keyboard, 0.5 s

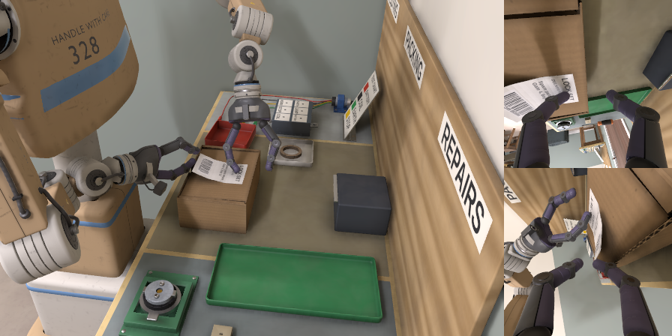R -128 545 870, 74 21 64, -31 95 4, 14, tips 0 -16 146, 0 15 146. L 7 560 859, 8 88 -47, 98 -16 -14, 57, tips 0 37 146, 0 -37 147. Base. Camera 1463, 1 55 83, 100 -1 0

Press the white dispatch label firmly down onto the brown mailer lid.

R> a23 r6 s25 z54 thumb 0 -28 0 index 0 28 0 L> a34 f3 w5 x1 index 0 3 -1
